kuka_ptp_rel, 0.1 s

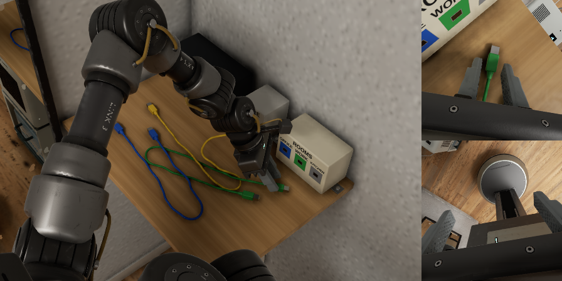R joints 154 -3 -98 101 -57 60 -151, 313 51 364, 0 0 -100, 0 -100 0, 110. L joints -23 119 -30 101 -1 13 -77, 447 624 29, 48 -13 -87, -24 -97 1, 28. Torso joints 726. Camera 275 -159 1002, 2 68 -73, 100 -2 2

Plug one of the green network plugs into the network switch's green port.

R: PTP_REL {A1 0.11, A2 0.04, A3 0.03, A4 -0.04, A5 -0.03, A6 0.12, A7 -0.04}
L: PTP_REL {A1 -0.31, A2 0.05, A3 0.16, A4 0.00, A5 0.16, A6 -0.12, A7 0.09}
